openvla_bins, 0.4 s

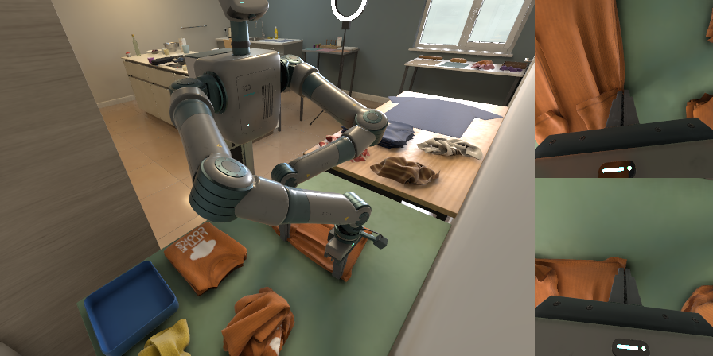R 217 292 755, 3 82 56, -69 42 -58, 2. L 63 211 889, 3 83 56, -70 42 -58, 3. Base. Camera 699, -4 -82 -57

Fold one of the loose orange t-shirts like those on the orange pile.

133 115 126 106 118 145 1 133 114 125 107 116 146 0 128 128 128
